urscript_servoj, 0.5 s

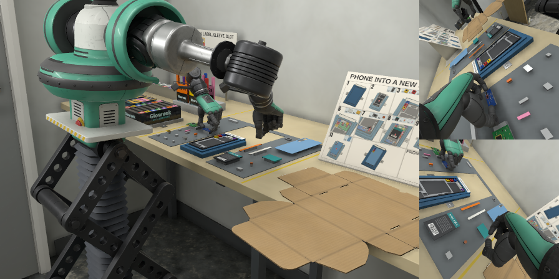R joints 35 85 -54 133 50 -43 34, 389 -231 95, 1 0 -100, 90 43 1, 2, tips 17 34 107, 18 60 108, 6 43 75, -10 40 66, -21 39 60. L joints 73 47 -94 82 115 -51 -71, 479 142 10, 1 0 -100, 0 100 0, 24, tips 17 -20 107, 17 -73 108, 6 -44 67, -9 -40 60, -21 -41 54. Torso joints 306. Base. Camera -534 -1125 522, 59 74 -32, 78 -63 -1
servoj([0.6128, 1.4860, -0.9480, 2.3220, 0.8762, -0.7487, 0.5918]) # right
rq_move(248) # right
set_thumb([0.017, 0.034, 0.107]) # right
set_index([0.018, 0.060, 0.108]) # right
set_middle([0.006, 0.043, 0.075]) # right
set_ring([-0.010, 0.040, 0.066]) # right
set_little([-0.021, 0.039, 0.060]) # right
servoj([1.2776, 0.8137, -1.6463, 1.4359, 2.0133, -0.8818, -1.2451]) # left
rq_move(192) # left
set_thumb([0.017, -0.020, 0.107]) # left
set_index([0.017, -0.073, 0.108]) # left
set_middle([0.006, -0.044, 0.067]) # left
set_ring([-0.009, -0.040, 0.060]) # left
set_little([-0.021, -0.041, 0.054]) # left
set_torso([0.306])
set_base([0.000, 0.000, 0.0000])

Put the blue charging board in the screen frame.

servoj([0.6142, 1.4878, -0.9466, 2.3238, 0.8787, -0.7497, 0.5915]) # right
rq_move(247) # right
set_thumb([0.017, 0.033, 0.107]) # right
set_index([0.018, 0.059, 0.108]) # right
set_middle([0.006, 0.044, 0.074]) # right
set_ring([-0.009, 0.040, 0.066]) # right
servoj([1.3776, 0.8718, -1.7507, 1.7342, 1.8602, -0.7777, -0.9502]) # left
rq_move(232) # left
set_thumb([0.017, -0.025, 0.106]) # left
set_index([0.017, -0.068, 0.107]) # left
set_middle([0.006, -0.045, 0.065]) # left
set_ring([-0.010, -0.042, 0.058]) # left
set_little([-0.021, -0.041, 0.052]) # left
set_torso([0.305])
set_base([0.000, 0.000, -0.0001])
